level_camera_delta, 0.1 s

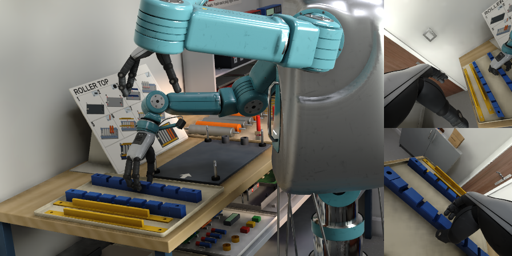R -179 590 1657, 0 100 0, -55 0 -84, 39, tips 15 20 124, 21 74 126, 4 73 125. L -114 287 1430, 0 100 0, 99 0 -16, 96, tips 15 12 123, 21 -106 124, 4 -106 125. Base. Camera 623, -2 26 97, 100 8 0

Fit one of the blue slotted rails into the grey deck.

R500508500500500500499t500500500i500500500m500500500 B500500500
